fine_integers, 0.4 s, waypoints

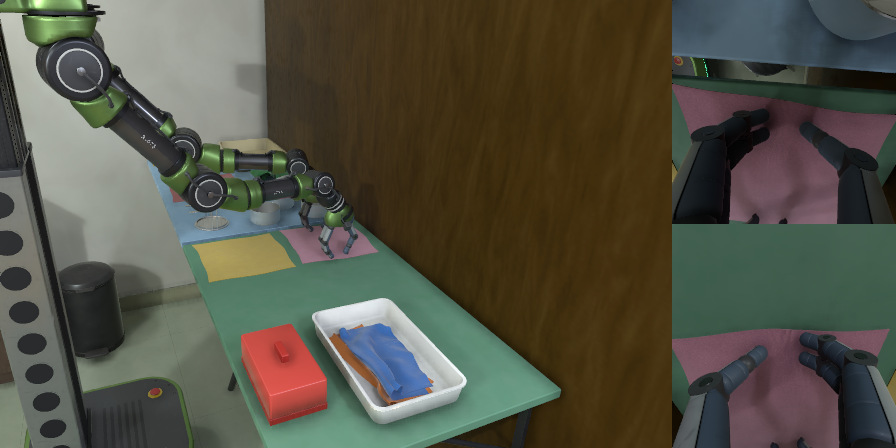R 718 -104 818, -1 0 -100, -100 0 1, 34, tips 0 -27 146, 12 25 147, -12 23 146. L 729 99 818, -1 0 -100, 100 0 -1, 33, tips 0 26 146, 12 -24 147, -12 -23 147. Base. Camera 126 -1384 1523, 38 83 -40, 91 -40 3
71832,-10448,81783,22164,-22226,-121,3429,0,-2699,14565,1151,2541,14695,-1151,2339,14613,72896,9851,81780,-22235,-22132,48,3251,0,2601,14580,1151,-2425,14672,-1151,-2294,14673,0,0,0

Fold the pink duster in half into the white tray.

71620,-10449,81402,22139,-22182,-214,2954,0,-2829,14563,1151,2127,14675,-1152,1524,14702,72654,9845,81402,-22124,-22152,214,1236,0,2484,14584,1151,-1596,14690,-1152,-1495,14676,-6,-35,0
